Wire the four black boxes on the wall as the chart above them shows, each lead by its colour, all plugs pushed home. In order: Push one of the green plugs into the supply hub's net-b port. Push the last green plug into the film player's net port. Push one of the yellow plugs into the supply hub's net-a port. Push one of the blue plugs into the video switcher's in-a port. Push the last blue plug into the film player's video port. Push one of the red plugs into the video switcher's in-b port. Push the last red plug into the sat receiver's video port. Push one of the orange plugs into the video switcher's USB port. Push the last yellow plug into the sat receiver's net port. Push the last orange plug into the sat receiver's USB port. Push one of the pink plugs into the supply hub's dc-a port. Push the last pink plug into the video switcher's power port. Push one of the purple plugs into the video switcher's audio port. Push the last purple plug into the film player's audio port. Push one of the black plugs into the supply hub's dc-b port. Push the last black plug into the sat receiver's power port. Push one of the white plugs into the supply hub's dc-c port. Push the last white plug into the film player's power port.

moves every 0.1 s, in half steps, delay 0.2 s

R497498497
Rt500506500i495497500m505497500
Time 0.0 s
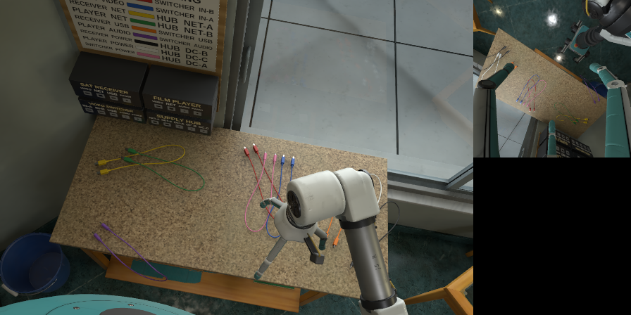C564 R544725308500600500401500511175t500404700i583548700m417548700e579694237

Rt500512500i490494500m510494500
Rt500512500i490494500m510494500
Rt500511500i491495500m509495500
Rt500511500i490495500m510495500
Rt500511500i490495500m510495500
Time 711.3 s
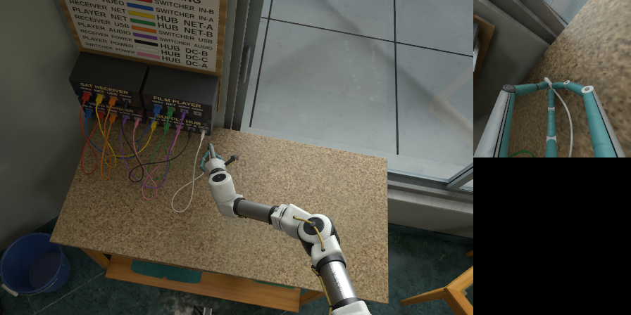C564 R503848426486564575512577437006t500485700i507502699m493502699e577762321

hold
R500496492
hold
hold
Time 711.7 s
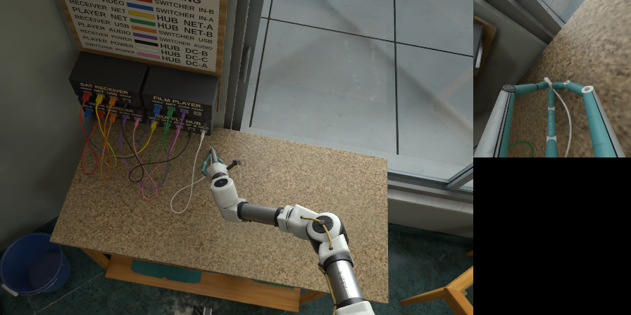C564 R504847422485564575512577437006t500485700i507502699m493502699e583760321

hold
hold
hold
R497498500
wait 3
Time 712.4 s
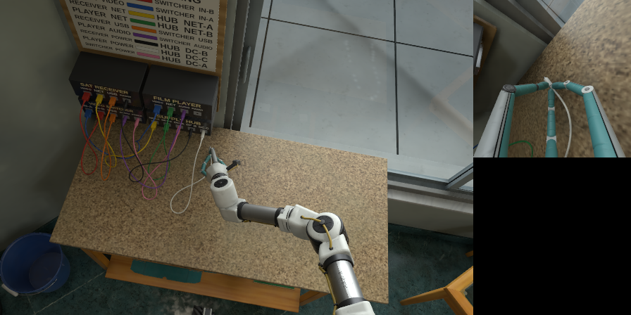C564 R504847421486564575512577437006t500485700i507502699m493502699e583760321

R501494487
R504488474
R512478457
R517472443
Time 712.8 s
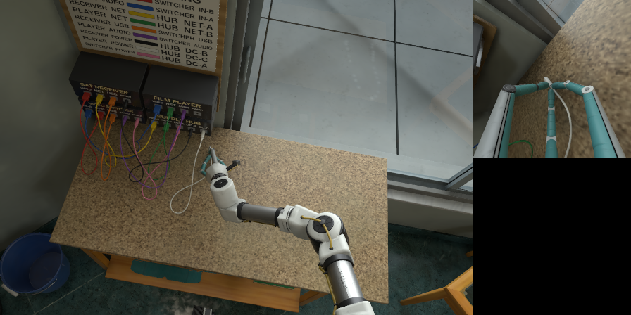C564 R504846421486564575512577437006t500485700i507501699m493502699e583760321

R518466430
R519466425
R519462423
R518462424
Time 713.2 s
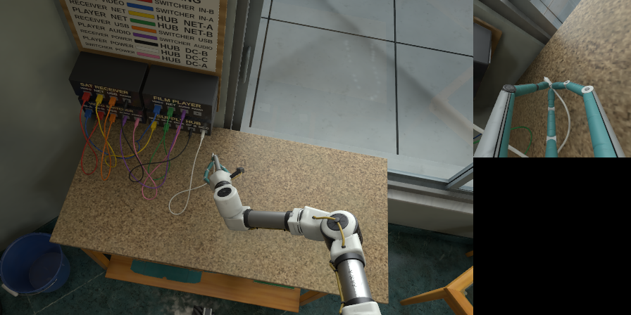C564 R507842411485564575512577437006t500485700i507501699m493502699e592758322

R518454424e548474501
R515446424
R511430426
R506420427
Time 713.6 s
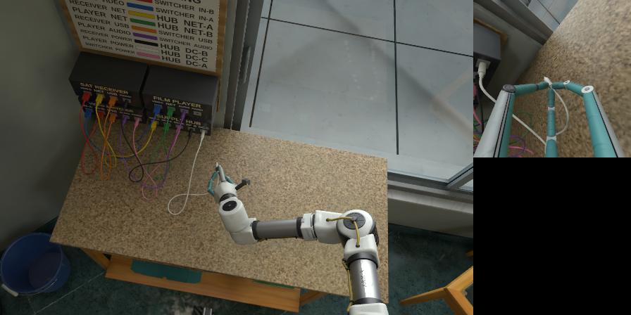C564 R511834397485564575512577437006t500485700i507501699m493502699e602755322

R504410430
R500406435500502500500
R492404447500504506500
R481404461501506511500
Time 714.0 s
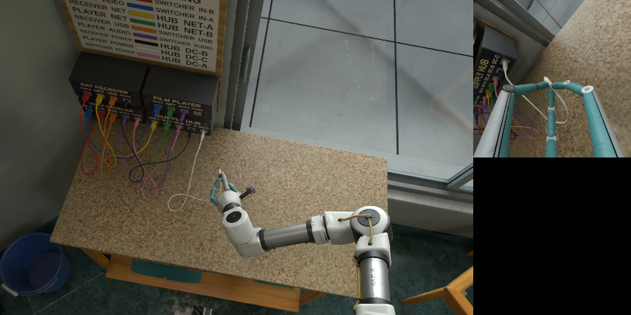C564 R513821385485564575512577437006t500485700i507501699m493502699e609748323

R465406485502510521500
R452408505503514530500e485486508
R441412520503518535500
R436416526505520539500
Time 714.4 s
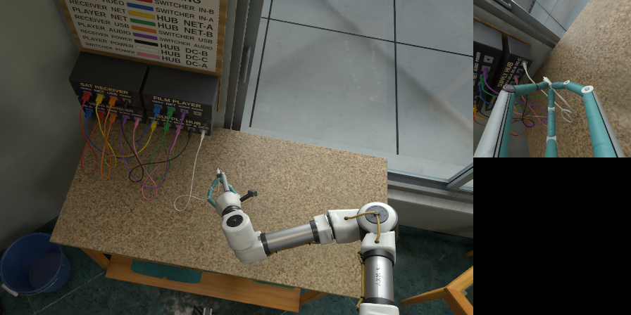C564 R509804379483562576502578437006t500485700i507501699m493502699e611743324

R435428527505520539500
R435440527505520539500
R436450528505518539500
R438458530505518539500
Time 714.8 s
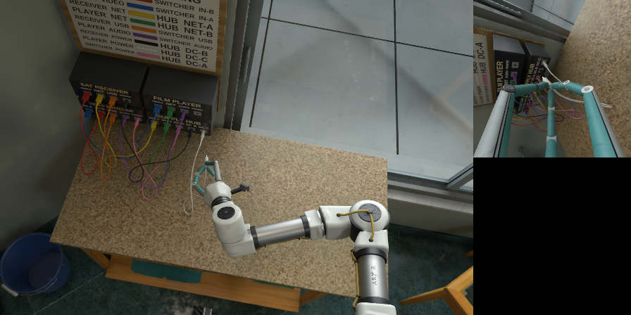C564 R498790384478556580477576440006t500485700i507501699m493502699e605744325

R448466536506516535500
R457472545506514529500
R476482556504508520500
R493488567
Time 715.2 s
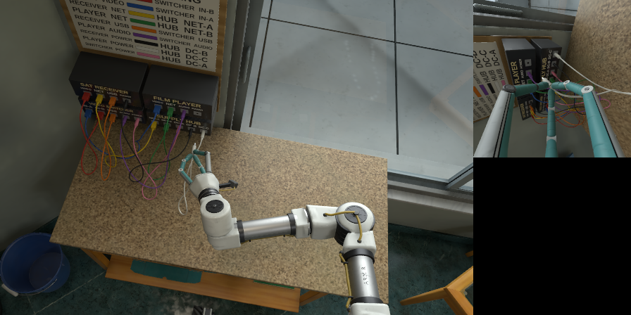C564 R488782390475549583454569445006t500485700i507501699m494502699e597749325

R506494573502502504500
R510496572
R510498560
R506498544
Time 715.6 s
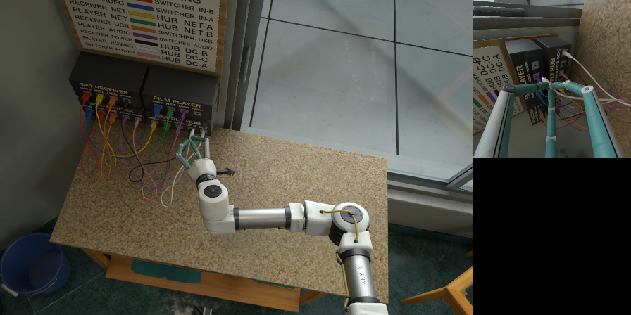C564 R487780402475547585447567447006t500485700i507501699m494502699e594749325

R503498524
hold
hold
hold
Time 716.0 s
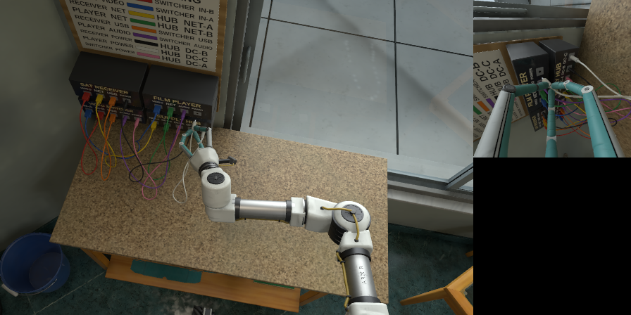C564 R488780410475547585447567447006t500485700i507501699m494502699e594748326

hold
R499498499
hold
hold
